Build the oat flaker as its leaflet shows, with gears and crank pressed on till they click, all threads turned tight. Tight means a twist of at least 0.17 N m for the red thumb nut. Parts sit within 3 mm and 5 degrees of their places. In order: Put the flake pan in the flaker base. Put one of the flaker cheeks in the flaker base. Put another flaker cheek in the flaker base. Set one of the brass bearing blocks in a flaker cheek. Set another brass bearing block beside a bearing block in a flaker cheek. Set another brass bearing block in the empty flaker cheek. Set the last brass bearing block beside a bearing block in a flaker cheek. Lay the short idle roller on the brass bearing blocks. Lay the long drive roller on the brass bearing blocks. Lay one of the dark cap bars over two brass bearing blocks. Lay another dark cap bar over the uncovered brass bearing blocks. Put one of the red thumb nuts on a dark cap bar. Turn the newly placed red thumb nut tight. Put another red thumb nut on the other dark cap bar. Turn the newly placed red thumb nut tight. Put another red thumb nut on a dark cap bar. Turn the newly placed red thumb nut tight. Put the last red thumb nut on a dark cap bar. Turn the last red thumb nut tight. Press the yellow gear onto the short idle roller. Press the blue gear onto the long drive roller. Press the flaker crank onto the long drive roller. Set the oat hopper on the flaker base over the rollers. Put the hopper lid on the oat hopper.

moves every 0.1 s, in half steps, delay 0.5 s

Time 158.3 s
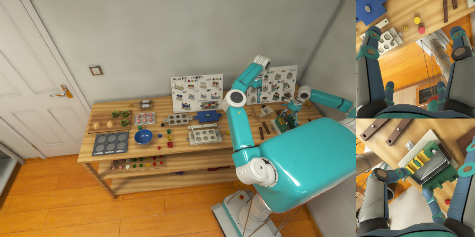C550 R684760475492600499599508511040t500473623i595500610m500526623r404500608e750711436 L599699464499600500592501539126t500573623i573500623m500427623r427500623e557660408

hold
R498498498
B500499503
B500499509
B500499518
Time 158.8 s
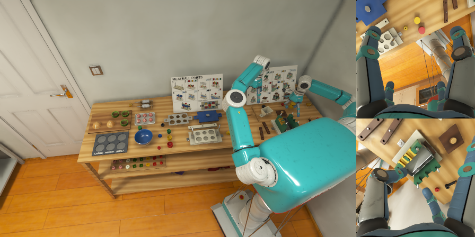C550 R685748481500600500600500508040t500473623i595500610m500526623r404500608e746706442 L599699464499600500592501539126t500573623i573500623m500427623r427500623e557660408

B500500525
L498496496 B499500530
R500498500 B499502536
R498498500 B500503542
B501504548
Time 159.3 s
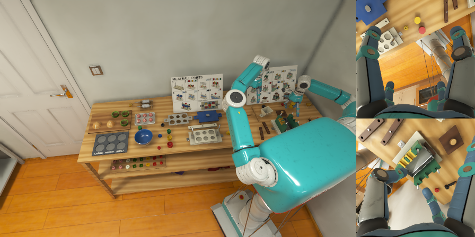C550 R684748481500600500600500509040t500473623i595500610m500526623r404500608e745706443 L598699464499600499592501539126t500573623i573500623m500427623r427500623e557660407

B501505554
L498498500500498500500 B500507560
B500509563
L500498498 B501511567
R498498499 B501513571
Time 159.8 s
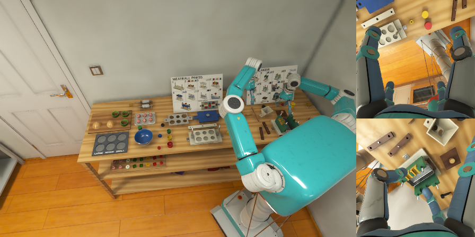C550 R669748487500600500598500521040t500473623i595500610m500526623r404500608e734706457 L586699459499600500586501550126t500573623i573500623m500427623r427500623e552660398

B501515574
R498498499 B501517576
B501520577
L498498499 B501523577
B501525576
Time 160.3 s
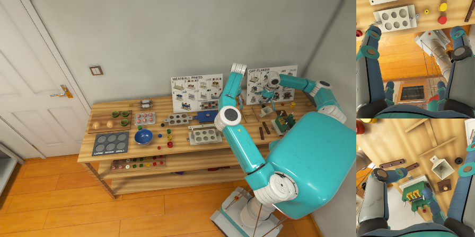C550 R639748493500600500590500543040t500473623i595500610m500526623r404500608e709706479 L565699447500600500572501569126t500573623i573500623m500427623r427500623e545660380

B501528574
B501531573
B500533570
B500536567
B500539568
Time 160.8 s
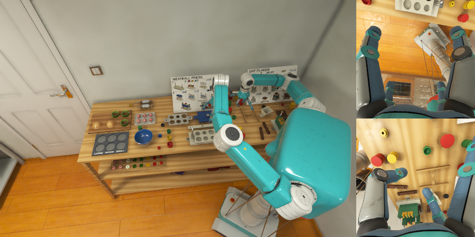C550 R597748491500600500573500568040t500473623i595500610m500526623r404500608e668706499 L540699425500600499548501588126t500573623i573500623m500427623r427500623e542660354

B500542561
R499498498 B499544553
B498547548
B498550543
B498553540
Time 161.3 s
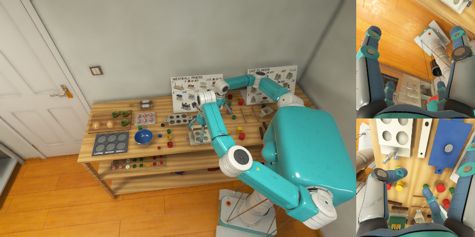C550 R555748476500600500548500588040t500473623i595500610m500526623r404500608e620706506 L522699395500600499518501598126t500573623i573500623m500427623r427500623e545660329

R499498498 B498555536
B497556531
B498558528
R510496506 B498559541
B499560542
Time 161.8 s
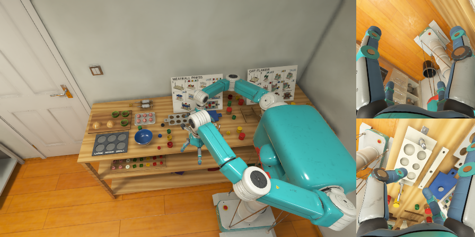C550 R523748453500600500522500598040t500473623i595500610m500526623r404500608e577706499 L514699366500600499490501599126t500573623i573500623m500427623r427500623e554660309

B501561535
B503561536
B505563523
hold
R500498504 L500500504500502500500 B502565481
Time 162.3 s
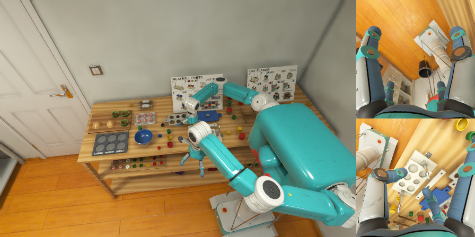C550 R511748440500600500509500600040t500473623i595500610m500527623r404500608e559706492 L514699352500600499477501597126t500573623i573500623m500427623r427500623e561660301

B490565481
L518490511 B475560509
B465558512
R501496494 B457557503
B449556497
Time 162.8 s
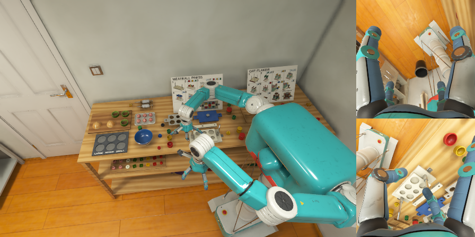C550 R503748426500600500498500600040t500473623i595500610m500527623r404500608e545706485 L513700339501600500467500594126t500573623i573500623m500427623r427500623e567660295

B443554495
B440552495
R506494498 B440550495
B443548495
B448547495
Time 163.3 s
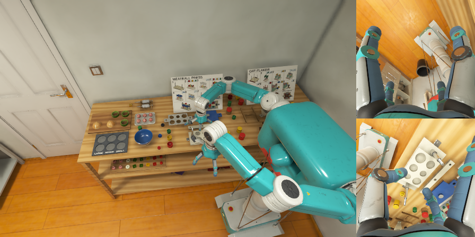C550 R528748443500600500510500600040t500473623i595500610m500527623r404500608e577706497 L529699355500600500478500598126t500573623i573500623m500427623r427500623e577660304

B454546498
L499498498 B463544503
B474543507
B486542513
hold
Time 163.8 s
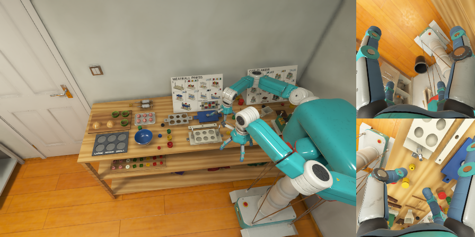C550 R571748460500600500520500598040t500473623i595500610m500527623r404500608e624706508 L564699373500600499488501599126t500573623i573500623m500427623r427500623e605660317

R492500497
hold
hold
hold
hold
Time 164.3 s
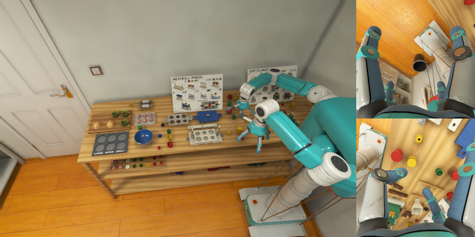C550 R596748468500600500525500597040t500473623i595500610m500527623r404500608e651706512 L583699381500600499494501600126t500573623i573500623m500427623r427500623e621660322

hold
hold
hold
hold
R509492501 B500500500
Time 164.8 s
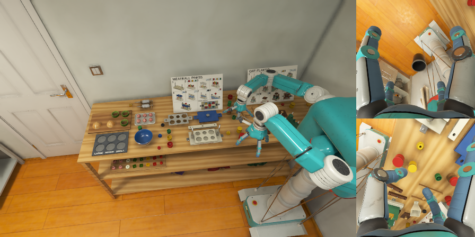C550 R591748464500600500522500598040t500473623i595500610m500527623r404500608e646706510 L582699377500600499491501600126t500573623i573500623m500427623r427500623e622660320

R517488505500504500500
R535492515500508500500
R554496525500512500500
R575504532500514500500 L504496501
R587510537501518502500
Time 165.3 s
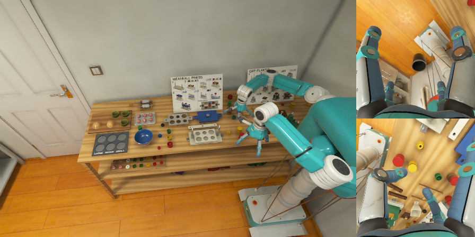C550 R591748464500600500522500598040t500473623i595500610m500527623r404500608e646706510 L581699377500600499491501600126t500573623i573500623m500427623r427500623e622660320

R583512536500518500500
R573512531500514500500e575422524 Le500498500
R565512528500514500500e559404511
R553508523500512500500e545410501
R544506516500508500500e539448501
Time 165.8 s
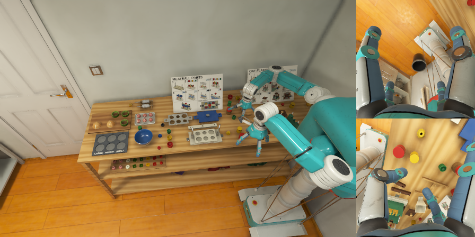C550 R603748469500600500530500595040t500473623i595500610m500527623r404500608e657701517 L581699377500600499491501600126t500573623i573500623m500427623r427500623e622660320

R539506514500506500500e540494505
R538506516499508498500e548532510
R541506519499508498500
R558510526500512500500
R582516534500516500500e618578496
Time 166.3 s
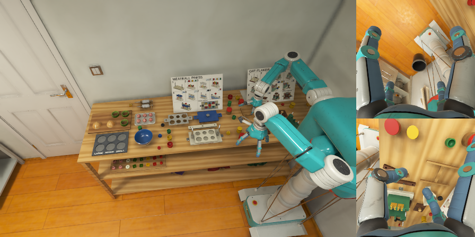C550 R622751477500600500544500590040t500473623i595500610m500527623r404500608e676679522 L581699377500600499491501600126t500573623i573500623m500427623r427500623e622660320

R598518541502520499500e640576482
R603518544502522499500e642556464
R590514538501518497500e621516463
R570512530501514497500e580454475
R556510525500512500500e561450476
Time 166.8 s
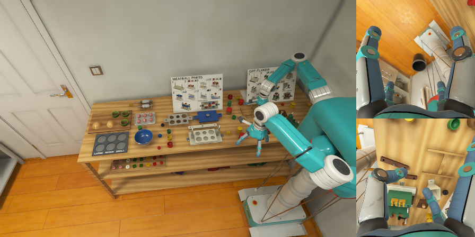C550 R633754481500600499551501586040t500473623i595500610m500527623r404500608e692687524 L581699377500600499491501600126t500573623i573500623m500427623r427500623e622659320

R556510527500512500500e577504460
R576514534500516500500e603562425
R598518535499520498500e615580395
R604518535500520500500e602580374
R601518538502520499500e581572371
